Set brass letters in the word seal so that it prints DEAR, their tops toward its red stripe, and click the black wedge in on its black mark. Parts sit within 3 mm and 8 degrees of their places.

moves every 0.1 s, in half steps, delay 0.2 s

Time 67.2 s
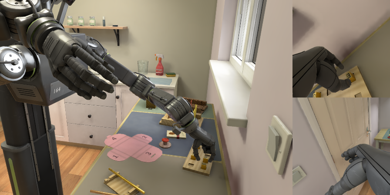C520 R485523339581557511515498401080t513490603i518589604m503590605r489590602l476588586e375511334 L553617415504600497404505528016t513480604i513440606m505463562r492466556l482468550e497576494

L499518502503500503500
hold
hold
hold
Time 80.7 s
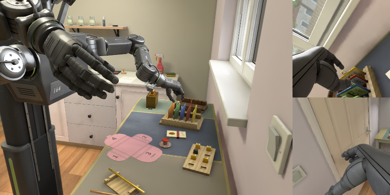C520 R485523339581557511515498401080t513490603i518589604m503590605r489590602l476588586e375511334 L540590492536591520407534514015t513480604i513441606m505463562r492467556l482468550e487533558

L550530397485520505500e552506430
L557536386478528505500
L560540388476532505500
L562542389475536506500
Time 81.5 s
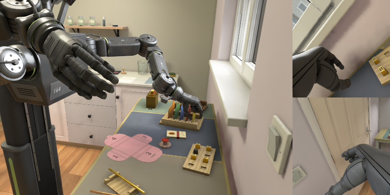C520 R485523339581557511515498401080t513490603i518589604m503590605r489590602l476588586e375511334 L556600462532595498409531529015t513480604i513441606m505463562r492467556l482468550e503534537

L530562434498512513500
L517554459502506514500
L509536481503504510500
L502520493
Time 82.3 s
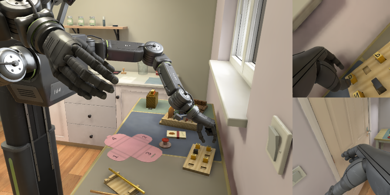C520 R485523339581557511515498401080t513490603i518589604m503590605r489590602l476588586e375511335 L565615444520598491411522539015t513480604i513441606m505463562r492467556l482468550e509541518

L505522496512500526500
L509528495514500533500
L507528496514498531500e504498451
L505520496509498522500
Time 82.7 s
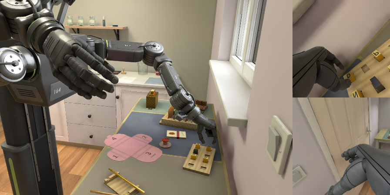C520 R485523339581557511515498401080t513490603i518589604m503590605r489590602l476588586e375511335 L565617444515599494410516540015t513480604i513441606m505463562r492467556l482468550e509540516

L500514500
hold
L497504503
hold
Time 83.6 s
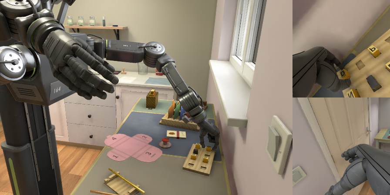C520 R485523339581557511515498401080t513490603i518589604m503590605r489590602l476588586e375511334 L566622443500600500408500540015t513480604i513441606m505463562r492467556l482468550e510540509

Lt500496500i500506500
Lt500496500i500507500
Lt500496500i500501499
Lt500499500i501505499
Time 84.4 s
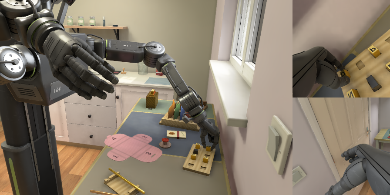C520 R485523339581557511515498401080t513490603i518589604m503590605r489590602l476588586e375511334 L566622443500600500408500540006t513475604i513449606m505463562r492467555l482467549e510540509

Lm500500497l500500498e504462465
L498494501r500500498l500500498e502460466
L499476502
L499456504499502496500m500500497r500500498l500499498
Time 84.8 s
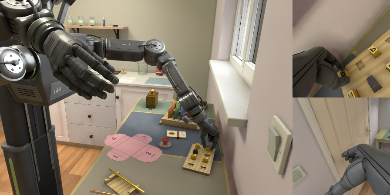C520 R485523339581557511515498401080t513490603i518589604m503590605r489590602l476588586e375511334 L566622443500600500408500540006t513474604i514449606m505463559r492467552l482467547e510537506

L493442512495514483500
L487432525490528467500
L475428543488544460500m500500499r499499499l500499499
L469426562491558457500
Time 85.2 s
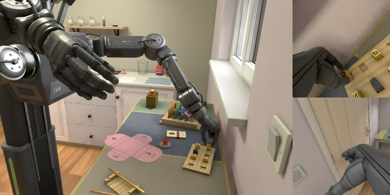C520 R486523339581557511516498401080t513490603i518589604m503590605r489590602l476588586e375511334 L566617443503600499409503541006t513474605i514449606m505463555r492467550l482467545e510530507

L461432579497568461500
L458438590502574466500
L454448598508576472500r500499499
L455456599513576475500
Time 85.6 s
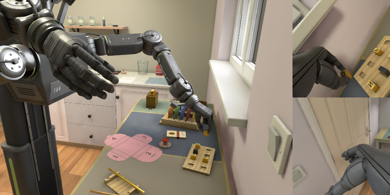C520 R485523340581557512516498401080t513490603i518589604m503590605r489590602l476588586e375511334 L562604453525596490431525568006t513475605i514449606m505463555r491466549l482466544e504527533

L459468586514562483500
L467474564509548489500
L475482549508536493500e473480533
L480486544508530493500e474494533
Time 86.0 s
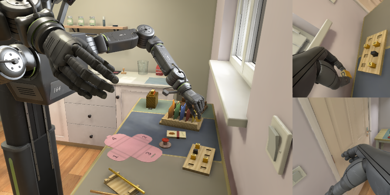C520 R485523340581557511516498401080t513490603i518589604m503590605r489590602l476588586e375511334 L556598466533593485462527588006t513475605i514449606m505463555r491465548l482466544e498522544

L480490546511528495500e474498533
L476488553515530493500e472506538
L465482576520542492500e454508556
L451476599528552489500e438516571
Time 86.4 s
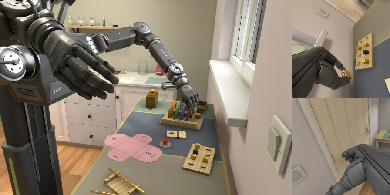C520 R486523339581557511515498401080t513490603i518589604m503590605r489590602l476588586e375511334 L552595473534593483481525595006t513475605i514449606m505463555r491465548l482466544e493519550

L441476616534554488500e424526580
L435478624540552488500e419534577
L434480627543548489500e417542569
L434482625545544490500t502492498i500509498r500499500e417556563
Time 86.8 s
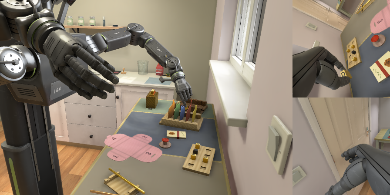C520 R486523339581557511516498401080t513490603i518589604m503590605r489590602l476588586e375511334 L545592487535593486507513599006t513475605i514449606m505463555r491465548l482466544e484521560

L435486624544542495500
L438488626545542497500
L438492627544546501500
L445494621541544504500
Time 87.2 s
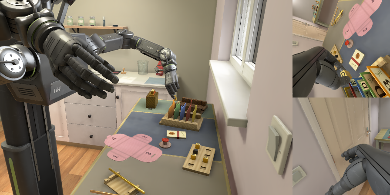C520 R485523340581557511516498401080t513490603i518589604m503590605r489590602l476588586e375511334 L535589507538592498532489594006t514475605i513449606m505463554r492464548l482466544e469530571

L460496594531536507500e471522513
Re500500500 L473496563521526506500e487492506
L483498539512520507500e497474503
Re502498499 L487498527508516506500e501468502
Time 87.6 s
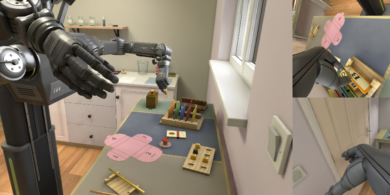C520 R485523340581557511516498401080t513490603i518589604m503590605r489590602l476588586e375511334 L526588528538592510554469579006t514475605i513449606m505463554r492464548l482466544e459539576

Re501498502 L490498522507514504500e502466499
Re499500502 L488500522507514504500e500468500
Re501500502 L488500522507514504500t499492498e500468500
Re498500501 L490498522507514504500e502466499
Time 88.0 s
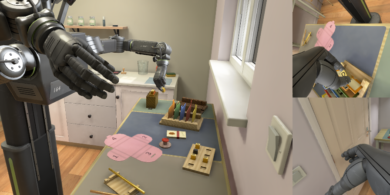C520 R486523340581557511515498401080t513490603i518589604m503590605r489590602l476588586e375511334 L524588532536592511561467573006t514475605i513449606m505463554r492464548l482466544e459536576

L491498524507514504500e503466495
L490500522505514503500e499468498
L488500531507520504500e501460496
L483502547511530509500e507438489
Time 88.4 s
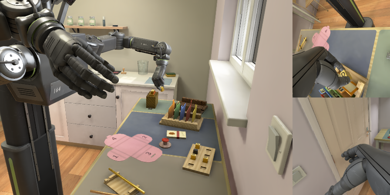C520 R485523340581557511515498401080t513490603i518589604m503590605r489590602l476588586e375511334 L522588536535593512567466566006t513475605i513449606m505463554r492464548l482466544e459530576

L479502561516540512500e512426484
L476504572519552515500e514422479
L473508583520562517500e517422474
L470514593518570518500e518428471
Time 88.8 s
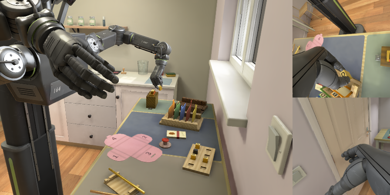C520 R485523340581557511515498401080t513490603i518589604m503590605r489590602l476588586e375511334 L519588544533594512579466551006t513475605i513449606m505463554r492464548l482466544e460519574

L467520598515576516500
L466526594510576514500
L467534583504572507500
L472536565496562501500
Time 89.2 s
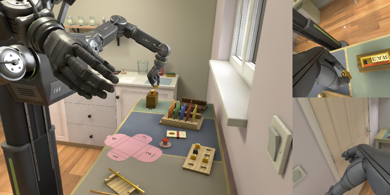C520 R486523340581557511515498401080t513490603i518589604m503590605r489590602l476588586e375511334 L516591557529595510593470519006t513475605i513449606m505463554r492464548l482466544e462510571

L482534543489546497500e493486498
L488526522489530497500e500486494
hold
L495506504
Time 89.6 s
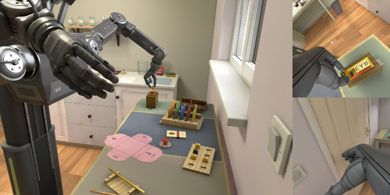C520 R485523340581557511515498401080t513490603i518589604m503590605r489590602l476588586e375511334 L511596568528596499595472485006t513475605i513449606m505463554r492464548l482466544e460508571

hold
hold
hold
hold
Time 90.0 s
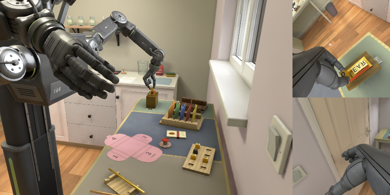C520 R486523340581557511515498401080t513490603i518589604m503590605r489590602l476588586e375511334 L511598569529596494593471480006t513475605i513449606m505463554r492464548l482466544e460506570

L498502501502500506500
L499506502503502511500e520512496
L499512502e524512495
L498514501e522502491
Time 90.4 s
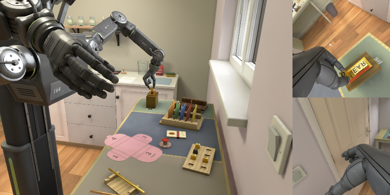C520 R485523340581557511515498401080t513490603i518589604m503590605r489590602l476588586e375511334 L511598569527596494594472480006t513475605i513449606m505463554r492464548l482466544e461507570

L498514499e517500493
L496512499501500502500e516498491
L496512499e514498492
L496512501499500504500e518500490
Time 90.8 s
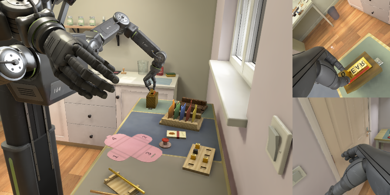C520 R486523340581557511515498401080t513490603i518589604m503590605r489590602l476588586e375511334 L511601569523597495595476479006t513475605i513449606m505463554r492464548l482466544e464508569

L499510502502500512500e529506487
L501508504505500522500e546512480
L505508503507500529500e560520471
L509508503508500533500e567524465
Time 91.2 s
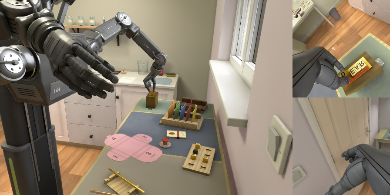C520 R485523340581557511515498401080t513490603i518589604m503590605r489590602l476588586e375511334 L510603570518598496596482479006t513475605i513449606m505463554r492464548l482466544e469508567

L507508504506500527500e558520465
L506508505505500517500e546514471
L501506504503500510500
hold
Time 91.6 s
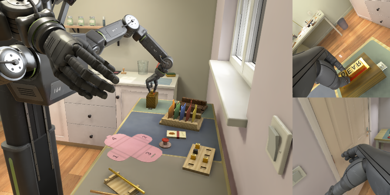C520 R486523340581557511515498401080t513490603i518589604m503590605r489590602l476588586e375511334 L511604570503600499598497478006t513475605i513450606m505463554r492464548l482466544e477511563

hold
hold
hold
Lt500494498i501507498
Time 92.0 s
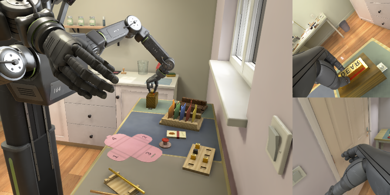C520 R485523340581557511515498401080t513490603i518589604m503590605r489590602l476588586e375511334 L512605571500600500598500478006t513475605i513450606m505463554r492464548l482466544e480512560

Lt500498499i500502499
Lt500501500i500499500
Lt500501500i500499500
Lt500502500i500498500
Lt500502500i499498500
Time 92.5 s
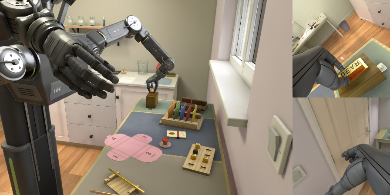C520 R485523340581557511515498401080t513490603i518589604m503590605r489590602l476588586e375511334 L512605571500600500598500478008t512476604i513448606m505463555r492464548l482466544e480512560

Lt500505500i499494499m500500501r500500501l500500501
Lt501505500i500492499m500500502r500501504
Lt500503500i500494499m500502504r500500503l500501505
Lt501500500i500498500m500502504r500499503
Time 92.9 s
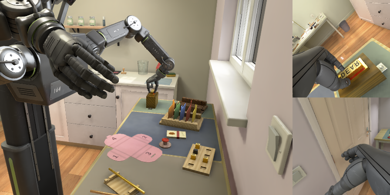C520 R486523340581557511515498401080t513490603i518589604m503590605r489590602l476588586e375511334 L512605571500600500598500478012t512479605i512446606m505463555r492464548l482466544e480512560

L498496501t500499500m500500505r500502503l500500502
L498478501r500502503l500500501e500482492
L498458499501498498500m500499503l500500501e497460484
L500446487509486487500r500500501l501501502e492436475
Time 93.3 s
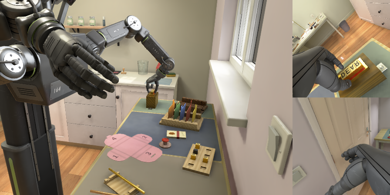C520 R486523340581557511515498401080t513490603i518589604m503590605r489590602l476588586e375511334 L512605571500600500598500478016t513481604i512440606m505465560r492465553l482466548e480512560

L504444472515470474500r500500501e484426474
L514448443515452466500
L527454418508442464500
L544464399498438467500
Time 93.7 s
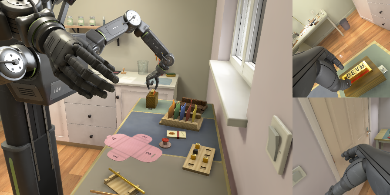C520 R486523340581557511515498401080t513490603i518589604m503590605r489590602l476588586e375511334 L513597568508600506599493487016t513481605i512441606m505464562r492466555l482467550e478501556

L555474387489442472500
L564482382478444477500
L564486380469446482500
L559490384462442486500
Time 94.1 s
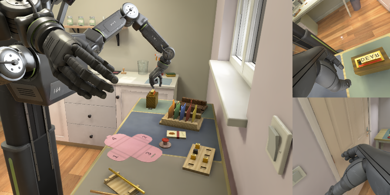C520 R485523340581557511515498401080t513490603i518589604m503590605r489590602l476588586e375511334 L519592555522597511596476516016t513481605i512441606m505464562r492466556l482467550e477497554

L550492389457438490500
L532496400453436496500
L519498413451434498500
L504502424449434499500
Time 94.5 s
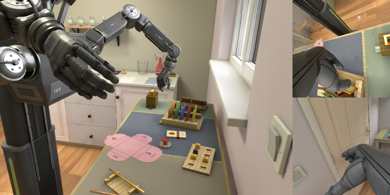C520 R486523340581557511515498401080t513490603i518589604m503590605r489590602l476588586e375511334 L530590534528596501581475553016t513481605i512441606m505464562r492466556l482467550e479501556

L492502433449432499500
L483504438451432496500
L478506440453432496500
L473508437454432493500
